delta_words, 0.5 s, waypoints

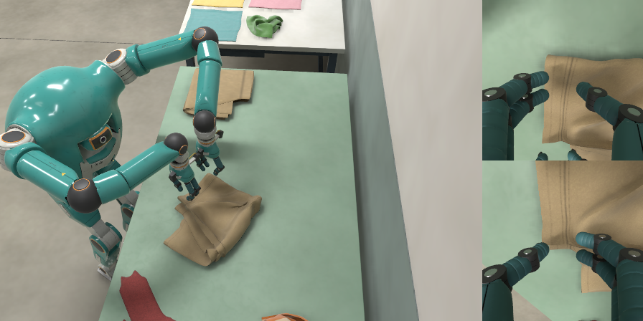R -221 1212 917, 0 100 0, 79 0 -61, 30, tips 0 -24 145, 12 23 146, -12 23 146. L -142 1217 1021, 0 100 1, 80 1 -60, 31, tips 0 25 145, 12 -24 146, -12 -23 146. Base. Camera 2099, -2 75 66, 100 3 0

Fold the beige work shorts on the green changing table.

R right 2 down 9 away 8 tipaway 0 open 1t500499500i500501500m500500499 L down 10 away 2 tipaway 0 open 1t500501500i500499500m500499500
